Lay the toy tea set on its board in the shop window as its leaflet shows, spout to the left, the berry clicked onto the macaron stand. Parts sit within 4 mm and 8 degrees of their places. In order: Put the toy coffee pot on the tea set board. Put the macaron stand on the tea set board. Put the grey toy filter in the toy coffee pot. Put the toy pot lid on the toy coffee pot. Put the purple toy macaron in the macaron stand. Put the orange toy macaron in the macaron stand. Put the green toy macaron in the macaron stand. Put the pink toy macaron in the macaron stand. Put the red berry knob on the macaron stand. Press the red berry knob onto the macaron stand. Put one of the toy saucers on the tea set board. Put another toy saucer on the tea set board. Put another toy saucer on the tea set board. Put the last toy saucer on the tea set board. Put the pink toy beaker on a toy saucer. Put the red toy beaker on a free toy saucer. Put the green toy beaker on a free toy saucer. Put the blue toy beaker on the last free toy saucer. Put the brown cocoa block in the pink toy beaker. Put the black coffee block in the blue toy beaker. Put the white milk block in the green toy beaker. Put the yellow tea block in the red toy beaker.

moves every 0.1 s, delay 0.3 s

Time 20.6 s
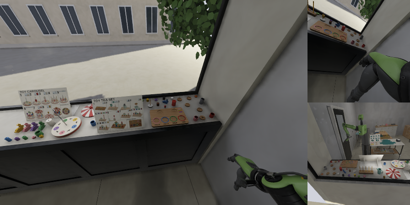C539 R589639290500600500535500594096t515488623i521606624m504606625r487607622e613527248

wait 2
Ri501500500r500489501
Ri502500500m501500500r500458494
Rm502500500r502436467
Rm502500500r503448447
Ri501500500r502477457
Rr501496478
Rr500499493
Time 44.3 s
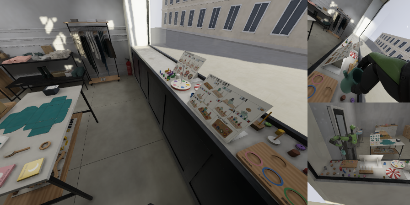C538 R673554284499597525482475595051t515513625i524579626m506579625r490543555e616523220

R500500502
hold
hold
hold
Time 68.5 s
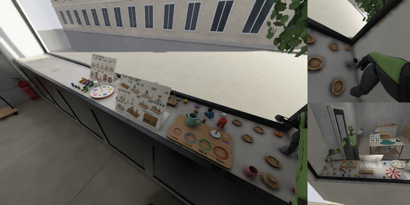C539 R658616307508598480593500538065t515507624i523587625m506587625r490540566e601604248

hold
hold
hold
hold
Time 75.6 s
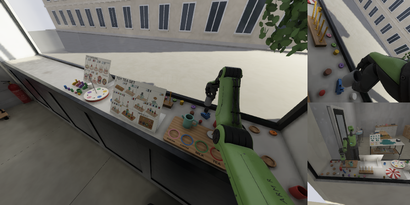C539 R589599384521598500501500600036t515520624i524572626m506571625r490543556e563582297

B469499520
R498496496 B454499531
B446498537
B444498537
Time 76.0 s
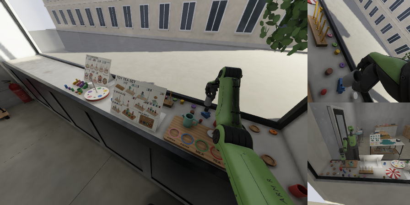C539 R589600384521598499501500600036t515520624i524572626m506571625r490543556e563582297

R500500500 B448497536
R502503502 B458498529
B473498518
R502502501
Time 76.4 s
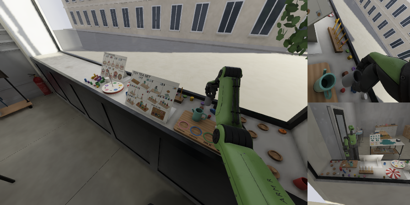C539 R589599385521598500501500600036t515520624i524572626m506571625r490543556e565582300

R502503503
hold
hold
hold
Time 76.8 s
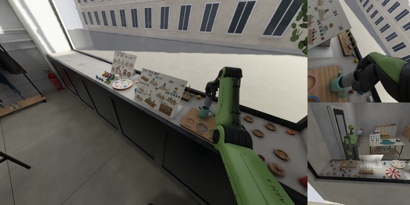C539 R589599384521598500501499600036t515520624i524572626m506571625r490543556e563582298

hold
hold
hold
R501507501 B500500500
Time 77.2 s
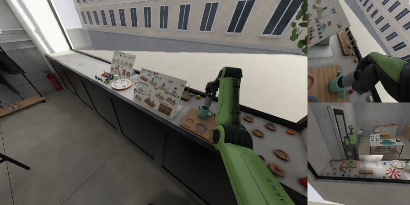C539 R589599384521598500501500600036t515520624i524572626m506571625r490543556e563582297

R501511501
R501513500
R502510501
R501506501
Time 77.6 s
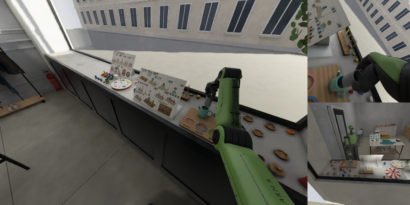C539 R589601384521598500501500600036t515520624i524572626m506571625r490543556e563582297

hold
R500501500
hold
R500500500t501513497i498491498m501495499
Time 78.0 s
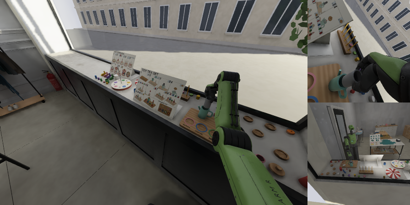C539 R590605385521598500501500600036t515520624i524572626m506571625r490543556e563584296

hold
R500500500
R499504500
R498509499
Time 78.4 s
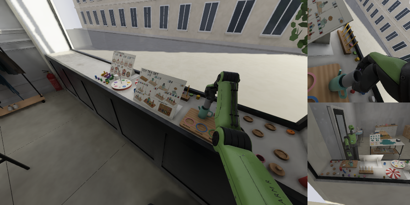C539 R590605385521598500501500600037t515520624i524572626m507571625r490543556e563584296

R498511500
R499510500
R499512500
R499517500
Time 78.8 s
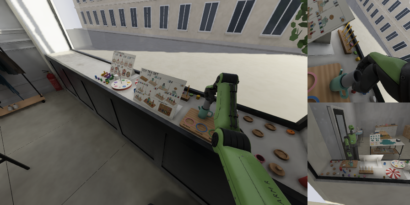C539 R590607385521598500501500600037t515520624i523572626m507571625r490543556e563585296

R500521500
R500522500
R500520499
R500516500
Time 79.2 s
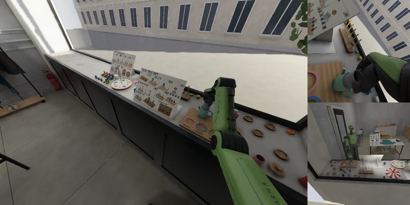C539 R589613385521598500501500600037t515520624i523572626m507571625r490543556e562588295

R500509500
hold
hold
Rt501510499i499494499m500496500
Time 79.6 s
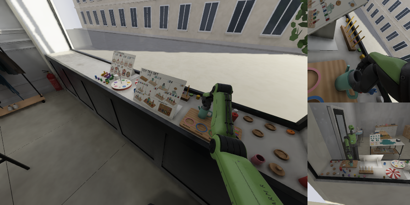C539 R589621385521598500501500600037t515520624i523572626m507571625r490543556e562592294

Rt500503500i500498500m500499500
Rt500499500i500501500m500501500
Rt500498500i500502500m500502500
Rt500497500i500504500m500503500
Rt500496500i500504500m500504500
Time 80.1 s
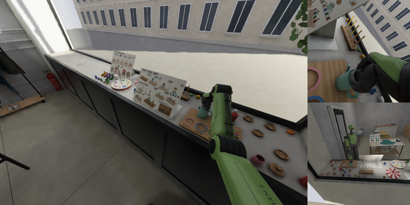C539 R589621385521598500501500600038t515519624i523572626m507571626r490543556e562592293

Rt500489500i500512500m500513500r500498504
Rt500490500i500512500m500514500r500499505
Rr500500506
Rr500499506
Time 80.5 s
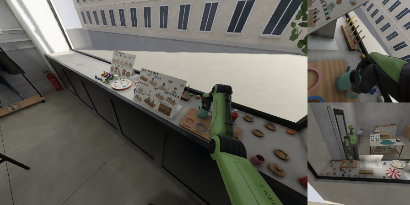C539 R589621385521598500501500600044t515516624i524576626m507574626r490543556e562592293

Rr500499505
hold
hold
hold
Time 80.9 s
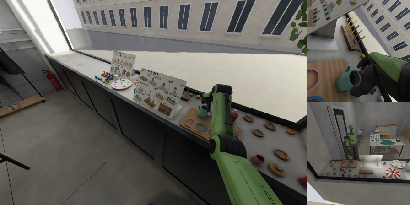C539 R589621385521598500501500600066t515506624i524587626m507588626r490541562e562592293

R500498499
R502492496
R506485491499502500500
R515483480500505500500
R523484468500508500500
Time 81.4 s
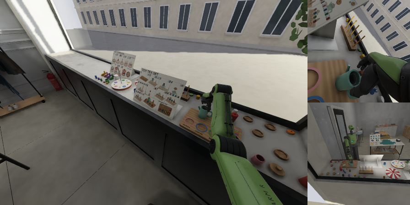C539 R589621385521598500501500600067t515506624i524587626m507588626r490541566e562592293

R529488459500511500500
R532488456500513501500
R532490456499516502500
R531490458500517502500
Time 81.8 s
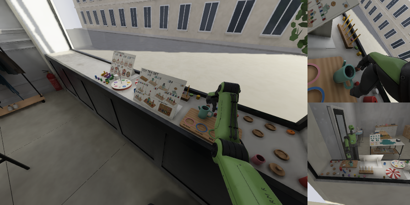C539 R596614375521598498509500600067t515506624i524588626m507588626r490541566e566599288

R529491461500518503500
R528492463500519503500
R527494464501519503500
R526497465501519503500
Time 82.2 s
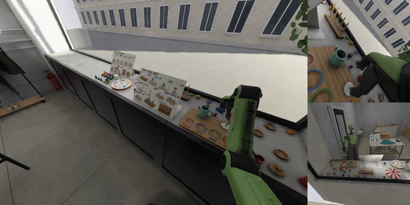C539 R609610357518598495531499595067t515506624i524588626m507588626r490541566e575605280

R524501467501519503500
R524506468501519502500
R522512469501518502500
R521516470501518502500
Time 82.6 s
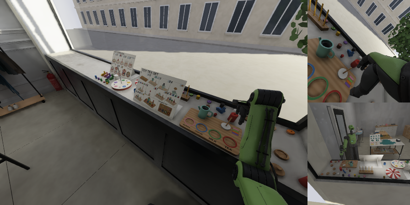C539 R619607343511599493556500583067t515506624i524588626m507588626r490541566e583607273

R521518471502519502500
R520518472502519502500
R520518473502518501500
R519518473502518501500
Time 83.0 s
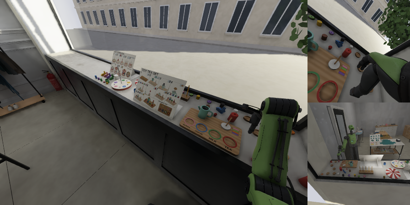C539 R626612332507599492573500568067t515506624i524588626m507588626r490541566e587610265

R519518473502519501500
R518517474502519501500
R518517474502519501500
R517516475502518500500
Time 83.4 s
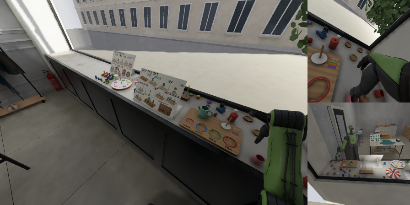C539 R634619321503600494589500546067t515506624i524588626m507588626r490541566e592614255

R517516475503518500500
R517516475502519500500
R518517474501519500500
R518517474500517500500
